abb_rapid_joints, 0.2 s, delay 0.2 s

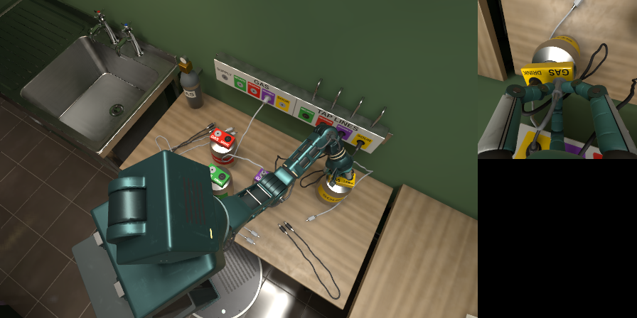R joints -11 41 66 -49 -97 -90, 637 4 239, 22 -12 -97, -7 99 -14, 12, tips 0 -14 148, 14 8 150, -11 7 149. Torso joints 772. Base. Camera 105 -143 1293, 20 35 -91, 84 -54 -2
MoveAbsJ [-11.4,40.8,66.0,-49.5,-97.2,-89.9], vmax, fine, tool0;
g_MoveTo 11.8;
Set_thumb [0.0,-13.5,148.3];
Set_index [13.9,8.0,149.6];
Set_middle [-11.3,6.5,149.0];
Set_torso [772.1];
Set_base [0.0,0.0,0.0];

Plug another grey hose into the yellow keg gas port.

MoveAbsJ [-11.3,40.9,65.3,-49.6,-96.8,-89.5], vmax, fine, tool0;
g_MoveTo 30.8;
Set_thumb [0.0,-27.0,152.6];
Set_index [24.0,14.1,152.7];
Set_middle [-23.5,13.6,152.1];
Set_base [0.1,0.0,0.0];
